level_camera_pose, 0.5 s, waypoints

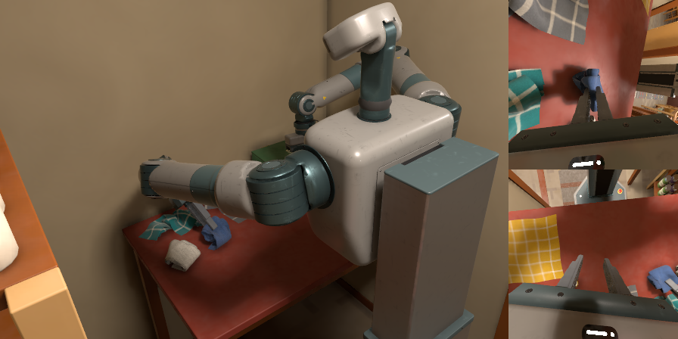R 127 788 1263, 6 98 -17, -95 0 -33, 50. L -215 928 1223, 57 75 -34, 64 -66 -38, 14. Base. Camera 980, -4 50 86, 100 7 0
R532697566506598483405500467050 L446732556557575466564434462014 B500500500

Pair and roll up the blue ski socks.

L444732557552580469568440459029
